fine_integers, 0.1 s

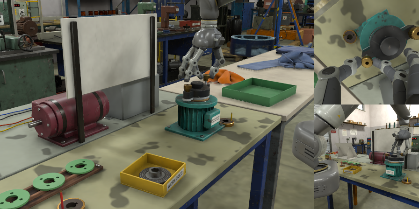R 667 160 212, 0 0 -100, -2 100 0, 22, tips 0 -23 176, 30 95 177, 0 23 178, -30 94 176. Camera -474 720 495, 91 -29 -31, -30 -95 1
66658,15970,21217,369,-31399,6,2250,0,-2302,17556,3034,9492,17658,0,2278,17755,-3034,9417,17581

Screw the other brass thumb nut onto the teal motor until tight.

66668,15981,20703,364,-31411,0,760,0,-1374,17253,3034,9480,17667,0,791,17264,-3034,9488,17563
